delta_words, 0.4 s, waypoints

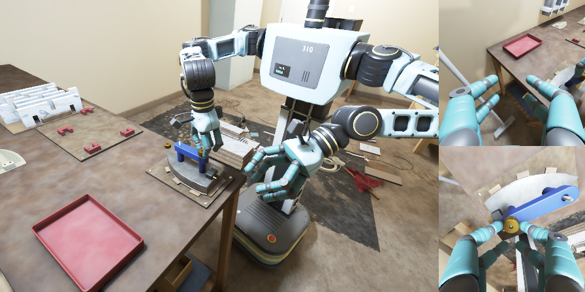R -16 367 521, 11 99 6, -48 0 88, 24, tips 19 -21 131, 19 20 130, -19 14 129, -19 -13 129. L 101 312 328, -79 57 -21, -26 0 97, 44, tips 19 30 131, 19 -30 131, -19 -30 131, -19 30 131. Base. Camera 491, 3 57 82, 100 -5 0

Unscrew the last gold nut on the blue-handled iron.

R left 7 away 6 ccw 32 close 21t500539475i500449456m500455461r500545461 L right 0 open 1t500500500i500500500m500500500r500501499 B500500500
